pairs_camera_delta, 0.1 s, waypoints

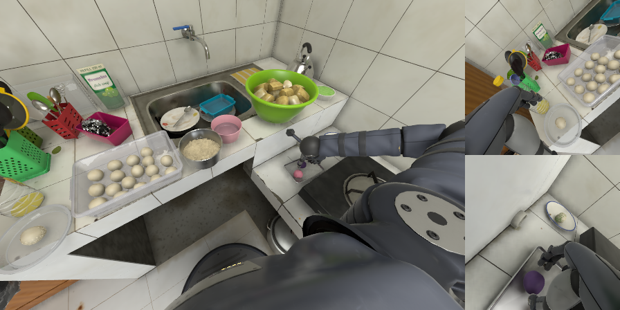R 339 34 733, -4 60 80, 82 -43 37, 49, tips 15 15 124, 24 79 125, 6 79 125, -10 40 66, -21 39 59. L -431 108 186, 0 62 79, 41 72 -56, 96, tips 15 12 123, 21 -106 124, 4 -106 125, -13 -107 122, -28 -104 102. Head -24 52. Camera 636, 0 -62 -79

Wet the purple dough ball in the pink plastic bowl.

R: position x=-1 y=+9 z=+11 rotation rx=+0.1 ry=+0.3 rz=-0.3 grip=+1 thumb thumb_x=+0 thumb_y=+0 thumb_z=+0 index index_x=+0 index_y=+1 index_z=+0 middle middle_x=+0 middle_y=+1 middle_z=+0 ring ring_x=+0 ring_y=+0 ring_z=-1 little little_x=+0 little_y=+0 little_z=+0 | L: position x=-1 y=+0 z=+0 rotation rx=+0.0 ry=-0.2 rz=-0.2 | head pan=+0.1 tilt=+0.0
